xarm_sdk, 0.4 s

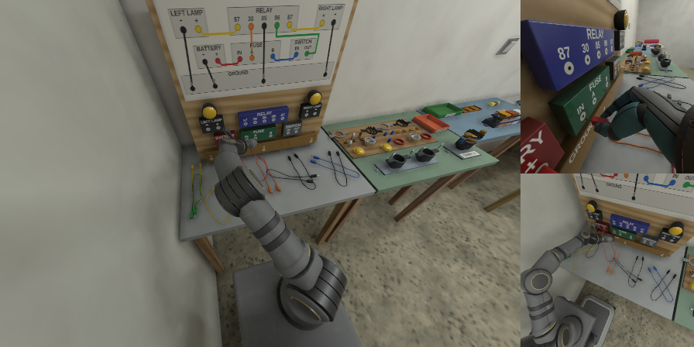R 683 19 129, 74 0 -67, 0 -100 0, 3, tips 13 27 104, 14 48 105, 5 37 55. Base. Head -15 48. Camera 16 139 668, 65 -17 -74, -26 -97 0
arm.set_servo_cartesian([683.0, 19.2, 129.0, -179.9, -47.8, 0.1])
arm.set_gripper_position(31)
arm.move_thumb(13.4, 27.0, 104.3)
arm.move_index(13.6, 47.8, 104.9)
arm.move_middle(5.5, 37.3, 55.3)
base.move(0.0, 0.0, 0.0)
head.move(-14.9, 48.1)

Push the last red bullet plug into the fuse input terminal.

arm.set_servo_cartesian([690.2, 17.4, 130.5, -179.9, -47.8, 0.1])
arm.set_gripper_position(0)
arm.move_thumb(14.1, 31.6, 103.1)
arm.move_index(14.4, 42.8, 103.2)
arm.move_middle(5.4, 37.2, 55.4)
base.move(0.2, -0.1, 0.0)
head.move(-14.8, 48.0)
